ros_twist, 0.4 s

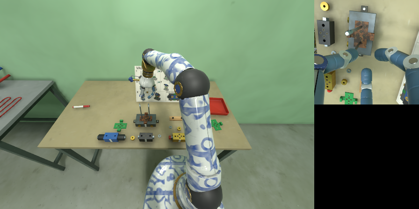R 537 228 231, -11 16 -98, 90 -41 -16, 29, tips 0 -23 146, 19 11 146, -20 11 145. Base. Head 0 48. Camera 20 151 732, 67 0 -74, 0 -100 0

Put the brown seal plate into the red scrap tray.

twist: {linear: {x: 0.005, y: 0.000, z: -0.149}, angular: {x: 0.00, y: 0.00, z: 0.00}}
gripper: {position: 0.033}
thumb: {thumb_x: 0.000, thumb_y: -0.007, thumb_z: 0.004}
index: {index_x: 0.005, index_y: 0.002, index_z: 0.002}
middle: {middle_x: -0.003, middle_y: 0.002, middle_z: 0.002}
cmd_vel: {linear: {x: 0.000, y: 0.000}, angular: {z: 0.000}}
head: {pan: 0.00, tilt: 0.00}
